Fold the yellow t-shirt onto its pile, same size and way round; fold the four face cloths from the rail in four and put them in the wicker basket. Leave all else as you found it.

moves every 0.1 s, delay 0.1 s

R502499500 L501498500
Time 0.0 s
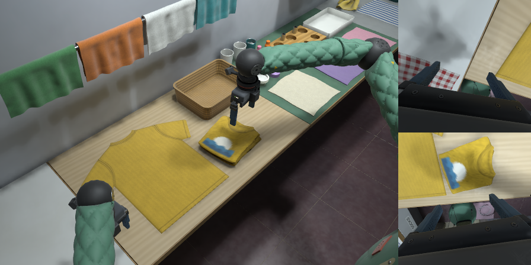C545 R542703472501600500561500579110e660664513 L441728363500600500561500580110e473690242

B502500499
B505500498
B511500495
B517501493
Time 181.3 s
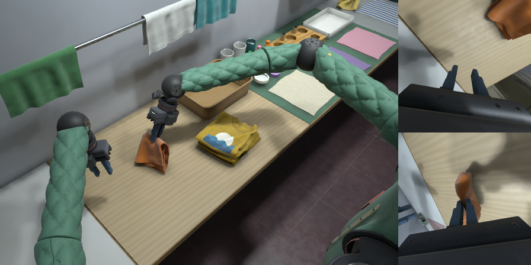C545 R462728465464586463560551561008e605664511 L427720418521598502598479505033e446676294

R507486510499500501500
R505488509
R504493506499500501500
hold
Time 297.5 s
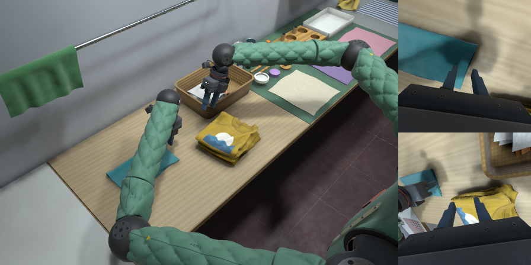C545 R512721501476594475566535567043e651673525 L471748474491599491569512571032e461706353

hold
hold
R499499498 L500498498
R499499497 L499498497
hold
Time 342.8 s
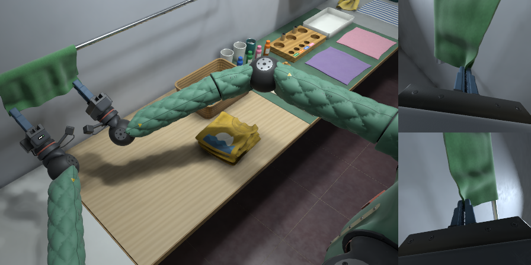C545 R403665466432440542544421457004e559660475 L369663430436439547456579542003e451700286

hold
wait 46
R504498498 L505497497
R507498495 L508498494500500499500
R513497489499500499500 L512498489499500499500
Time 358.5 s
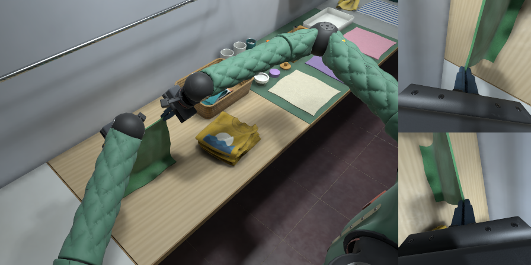C545 R472701465447582523440445558003e612651514 L434701426461584539560555442003e447676281

R487516515495500495500 L487516515496500496500
R487517514496500496500e485513494 L487516515496500496500
R487517514498501496500e484510493 L487516514496500496500
R487517514499501496500 L488517514497500497500
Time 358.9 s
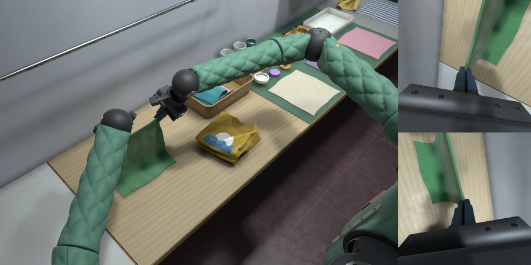C545 R465709471453586517436453561003e608655512 L428709432466588533563547439003e446679289

R488518514499501495500 L487517513497500497500e499505524
R488520513498501495500 L488518514497500498500
R488519513499501496500 L488518514497500498500
R490517512499501497500 L490517512498500498500
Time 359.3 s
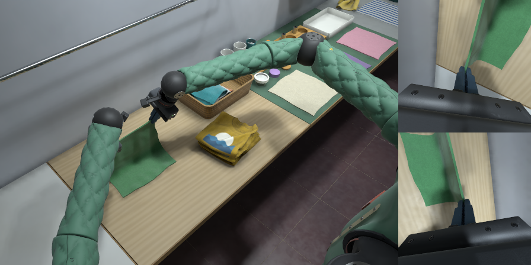C545 R459717477459590516434459563003e602659510 L422717438471591529565541436003e446680297

R491514510499501497500 L491513509498500498500
R495510507 L494509506
R497505503500501498500 L497505504499500499500
hold
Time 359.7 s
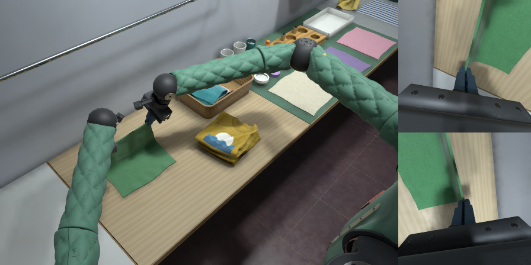C545 R455724481463592515433462564003e598662508 L417724443473593527566538435003e446683302

L501499500
hold
hold
hold
hold
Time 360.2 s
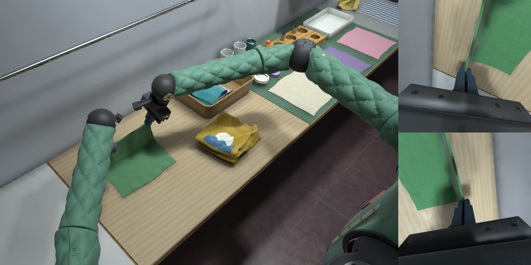C545 R455725482464592516433463565003e597662507 L417725443474593526566537435003e446683303

R503499499501500501500 L503498499500500501500
R504500497502500501500 L505499497501500502500
R507501495505501502500 L508501494503500503500
R510503492507502502500e497498498 L510503492505500505500
R512506489508502503500 L512505490505500505500
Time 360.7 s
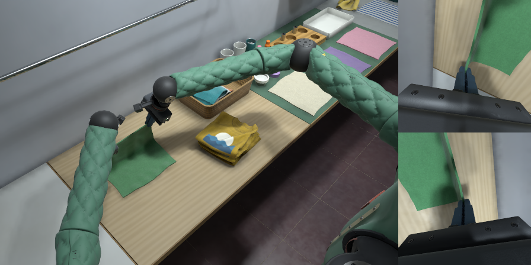C545 R456725481463591519434460564003e597662507 L418725442471592528565540436003e446684300

R513508487507502503500 L513508489505500505500
R514511487507502503500 L514511488505500505500
R513512487506502502500 L514512489505500505500
R513513486506502502500 L513512489504500504500
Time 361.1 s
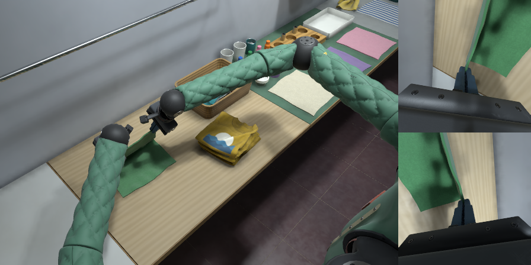C545 R460729476460587530438450561003e598661508 L423729438465587535562550439003e447686292

R513512487506502503500 L512512489504500504500
R513512488506501503500 L512512489504500505500
R513513488506501503500e494507497 L513513490504500505500
R513514488506501502500 L512513489504500504500
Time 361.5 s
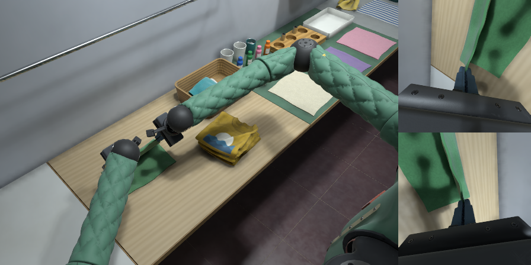C545 R465735470458582538441443558003e598663508 L428735433459582540559557443003e449690285

R512513488505501502500 L512514489504500503500
R512514488504501502500 L513514489503500503500
R512514488503501502500 L512514490503500503500
R513515489503501502500 L512514490503500503500
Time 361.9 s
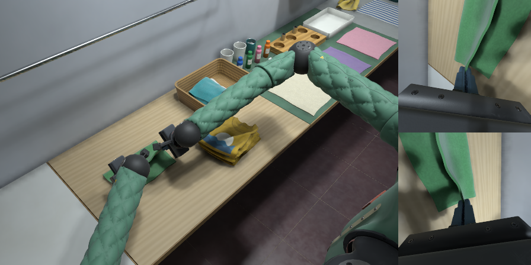C545 R470741465456578544444437554003e597665508 L432741428455578544556563446003e450693278

R513516489503501502500 L512515489503500503500
R511514490503501502500 L511513490502500503500e502505494
R509511492503501502500e495509497 L509512492502500502500
R507508495 L507508495
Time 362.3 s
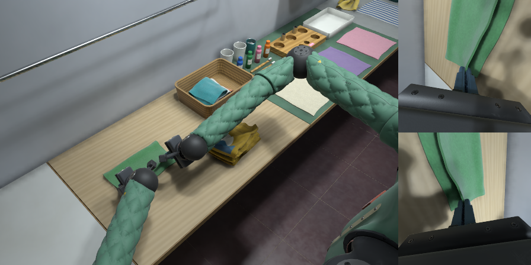C545 R475748461454575548446434552003e597670507 L437748424452575546553567448003e452695273

R505504497501500501500 L505504497501500501500
L503500499
hold
hold
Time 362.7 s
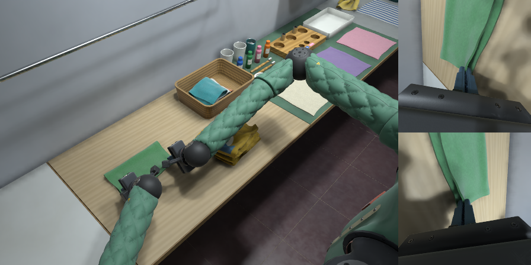C545 R476751459454574549447432551003e596671507 L438751422451573547553568449003e453696272

hold
R501499500501500500510 L501498499500500500510
R501498500501501500512 L501499499500500500512
hold
hold
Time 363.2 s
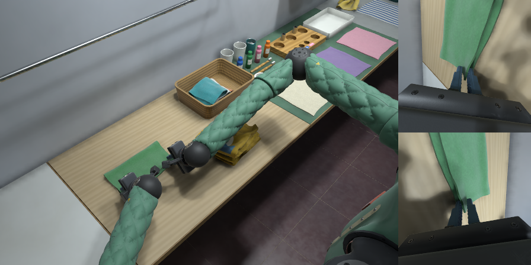C545 R476751459454573550447432551015e596671507 L438751422451573547553568449015e453696271

L501498500
R502499499
R504498497 L503497498
R507497494 L507496494
R512495489 L512494489
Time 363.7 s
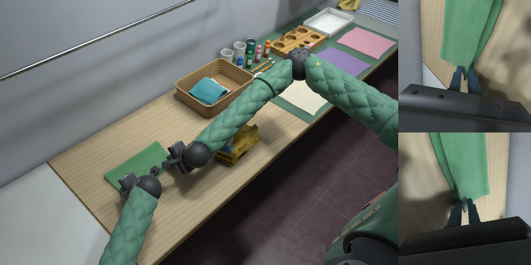C545 R477751459454573550448432551015e596671506 L439751422451573547553568449015e453696271

R515491486500500500503 L516491486500499500503
R514484490497504499500 L513486489498496498500
R510477497494508497503e498492499 L508481496496492495506
R507472505492510495500 L504478504494490493500
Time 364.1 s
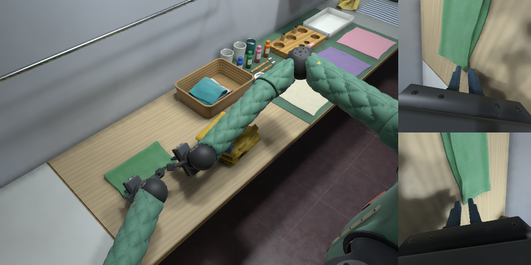C545 R482747454455574550448433553018e597670507 L444747417451574546554567450018e453695268

R506468508491510495503 L503477507494489492500
R508468509491510495500 L503477508493488492500
R509470509491511495500 L504478508494488492504
R509476510491512496500 L505483509495488492500
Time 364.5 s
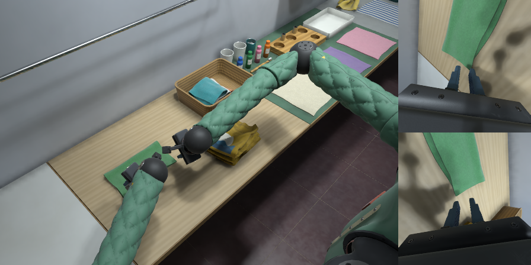C545 R484735457468583546453444568024e599665509 L444739419454583532569556454021e450693277

R508481511491512497503e504498502 L504489509497487492500e496502520
R508486512490513498500e506500503 L503492511498486493500e497502530
R509487513490513499500 L502493511498486494500e497502529
R509489514490513499500 L503494512499487494500
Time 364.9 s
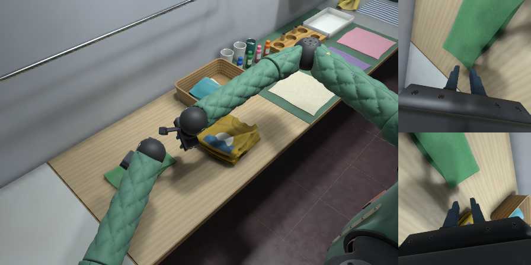C545 R487727461479590539464456582027e602662510 L445734423459589520582546466025e449692288

R509487516490513499503 L502493512499487493503
R509488515491513498500 L502494512499487493500
R510489516491513498500 L502494514499487494500
R510490517490513499500 L502495514499487494500
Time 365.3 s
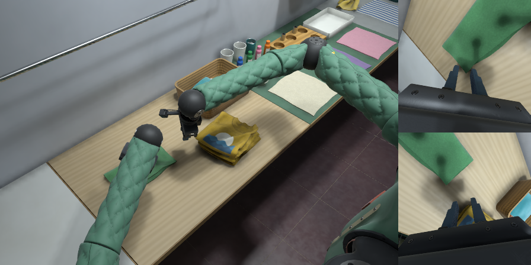C545 R490723468488595529479469593030e608664513 L446732428465593511591537482028e448693298

R511491517490513499503 L503496515499486493500
R511492518490513499500 L504496515500486493500
R511493517491513499500 L505496515500487494500
R511493517491513499500 L506496515499487494500
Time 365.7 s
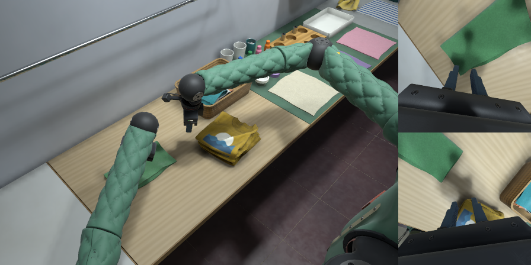C545 R494720475494598517497483598033e614666516 L446731434473596504596527500028e448695308

R512494516490513499503e511507504 L506496515499487494503
R512496515490513499500 L508497516499487494500
R512497515490513499500 L510498516499487494500e504502528
R512498514491513500500 L511500517500486495500e503496527
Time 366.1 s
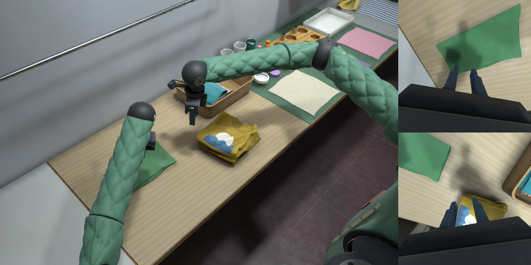C545 R498718482498600504515496599036e620668518 L448730441481598498597519518031e449697317

R512498513492514502503 L511501518500486497500e502491525
R512498514492514503500 L513504519500486499500e504497527
R511499514492514504500 L515507521500486500500e507506530
R511500514493514505500 L517511523501486499500e509511531
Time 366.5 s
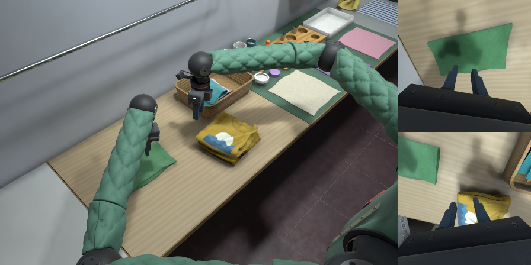C545 R503718488496600492534509593039e628671520 L453732448487599495592514537031e450694326

R511500514493514505500 L517514524501487499500e511514532
R511500513493513504500 L517516523500487500500e512514532
R510501512493512504503 L518517524500488500500
R509501511494511504500 L518518523501488500500
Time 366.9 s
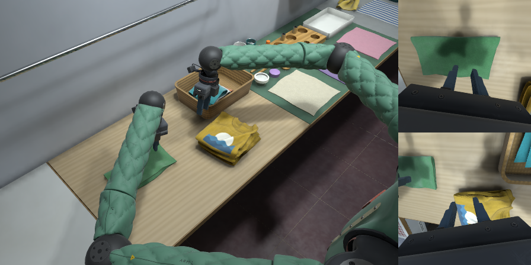C545 R507718494487598483551521583039e639675523 L459738458489599493583513554031e454698337

R509502511494511503504 L518518522501489500500
R508502509495510503500 L517516520501490500500
R507501508496509503500 L514513518500491500500
R504501505497506502500 L509509511500494500500
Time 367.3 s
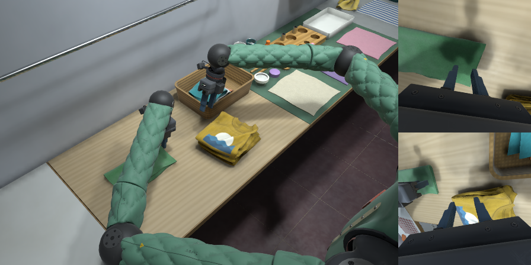C545 R510720499479595478562530572043e647679524 L466746468491599492574513567031e458703347

R502500503498503501500 L506505506501497500500
R501499500499501501500 L503501502501499500500
L501499500
hold
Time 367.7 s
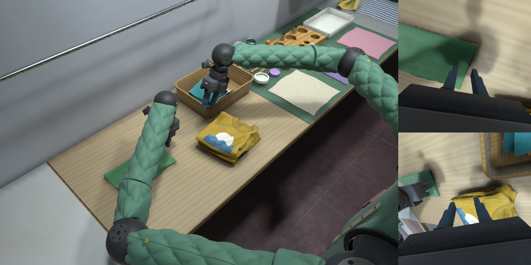C545 R512720501476594476566534567043e651680524 L469749472491599491569512571031e460706351

hold
hold
R499498498
R498498497 L499499498
hold
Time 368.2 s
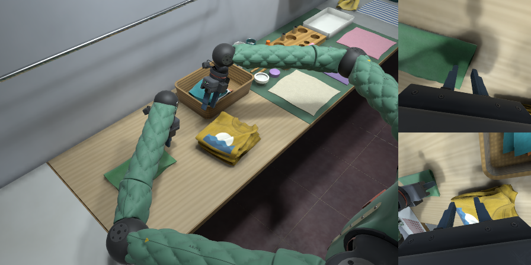C545 R512720501476594476565534567043e651681524 L469749472491599491569513571031e461706351

hold
L500498498
hold
L500498498500500500503
R500498498 L500500499
L501501499
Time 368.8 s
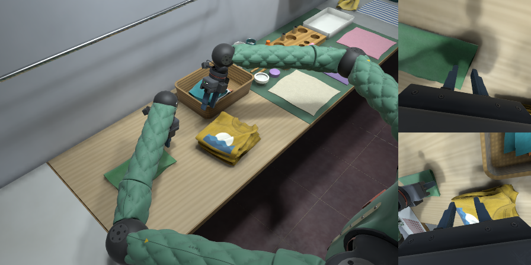C545 R511720500476594476565534567043e650681524 L469749472491599491569513571031e460706351

L501503499
L501504499
L501506499501499499500
L501506498
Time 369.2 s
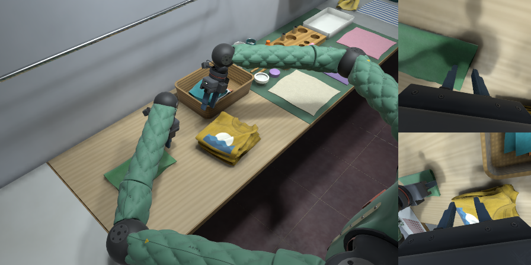C545 R511720500476594476565534567043e650681524 L469750472491599491569513571034e461706351

L501506498
L501506499
L501505499
L500503499
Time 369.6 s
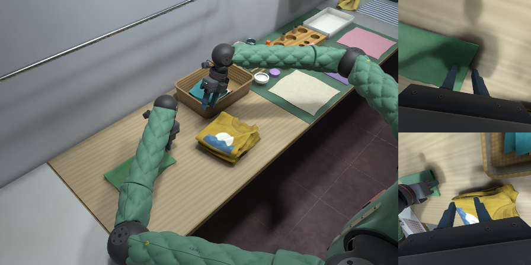C545 R511720500476594476565534567043e650681524 L469754472492599492569511572034e461708350

hold
L500500498500500500495
hold
L499500497500500500492
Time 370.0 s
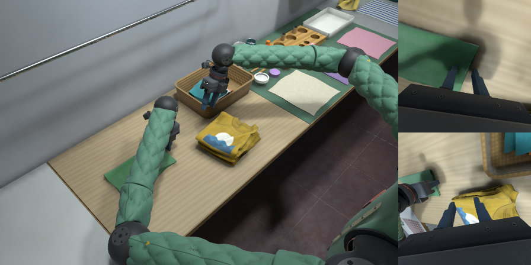C545 R511720500476594476565534567043e650681524 L469754472492599492569512572032e461709350

L499500497499500501493
L498500497498500502492
L498500497498500502500
L498500497498500502497
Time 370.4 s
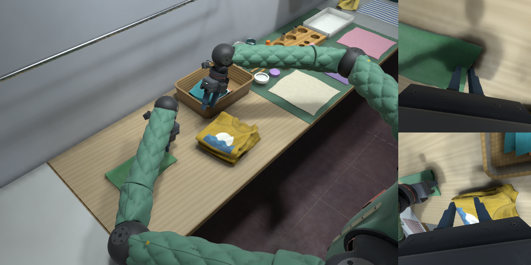C545 R511720500476594476565534567043e650681524 L469754471490599490569514571017e461708351

L498500496498500502500
L499500496497500503493e502495509
L498500495494500506493e501485514
L497500496491500508500e501477520
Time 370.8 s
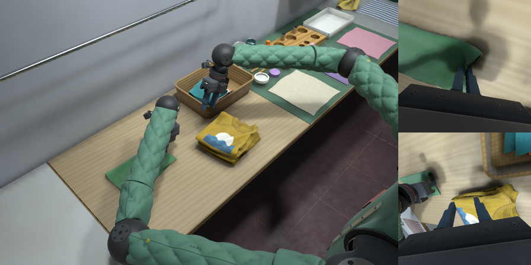C545 R511720500476594476565534567043e650681524 L468754470487598487568519571007e461706352

L497500496493500507500e502482518
Le502492511
L499500497
hold
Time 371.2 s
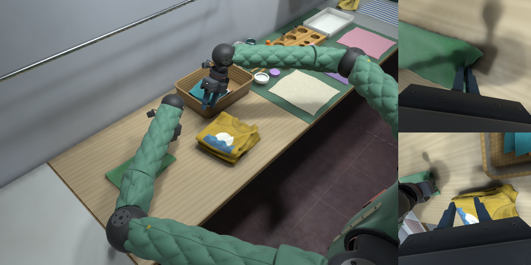C545 R511720500476594476565534567043e650681524 L467754470478595478566531568007e460699356

hold
hold
hold
L499498497
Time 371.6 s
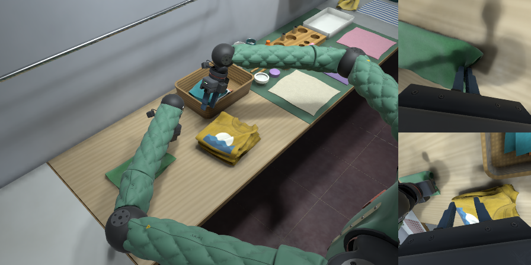C545 R511720500476594476565534567043e650681524 L467754469478595478566531569007e460699356

L499496496500500499500e500494503
L497492495502500497500e496486499
L495487494503500496500e494485494
L493482492504500496500
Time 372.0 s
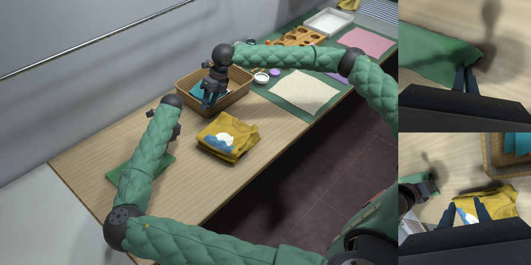C545 R511720500476594476565534567043e650680524 L467753469480596479567529569006e459695355

L493481491505500495500
L491481490505500495500
L491482489505500495500
L491483488506500494500
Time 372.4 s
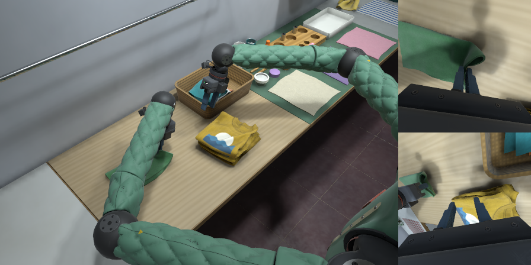C545 R511720500476594476565534567043e650681524 L464746466486598485568520570006e455692348

L491484489506500494500
L489484488506500494500
L490484489506500494495
L488485488507500493500
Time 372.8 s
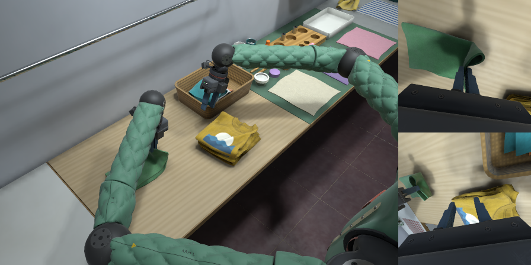C545 R511720500476594476565534567043e650681524 L460739461494600493570509571006e452692339

L489485488507500493500
L488485486506500493500
L489486487506500494500
L488489487507500494500
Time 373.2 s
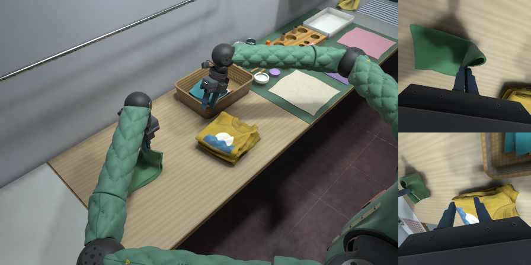C545 R511720500476594476565534567043e650681524 L455734457504600503570496571004e450692329

L488491486508500493500e498505480
L487494485508500492500e498505480
L486496485508500492500e500510481
L488501486508500492500e503520484
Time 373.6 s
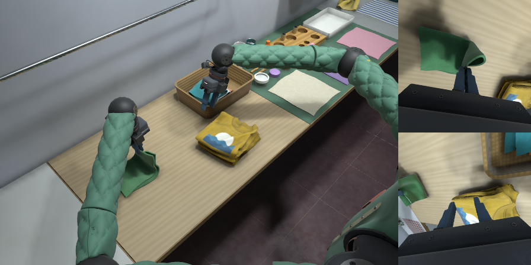C545 R511720500476594476565534567043e650681524 L449730451513598513569482570004e449693318

L488504486508500492500e504521484
L488508487508500492500
L488509487507499493500
L490510488507499493500
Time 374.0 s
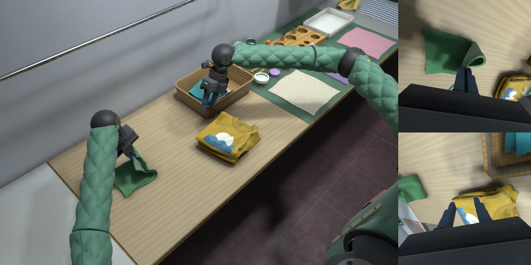C545 R511720500476594476565534567043e650681524 L444732446524594524566466567004e450700309

L490510488507500493500
L490510488508500493500
L490510488507500493500
L489511488506500494500
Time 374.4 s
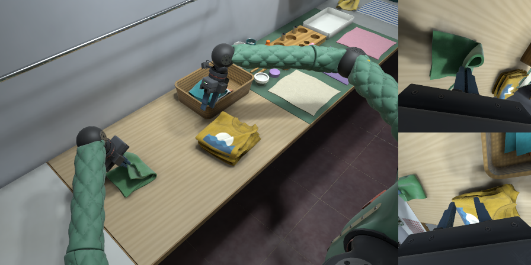C545 R511720500476594476565534567043e650681524 L439737441533588533562453564004e451705300

L490511489506500495500
L490512488506500495500
L489511488506500495500
L489512489505500495500
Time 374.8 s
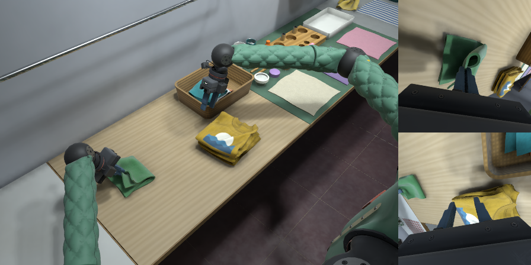C545 R511720500476594476565534567043e650681524 L434742436540582540557443559004e453709294

L491512490505500495500
L492511491505500495500
L493510491504500496500
L496506494503500497500
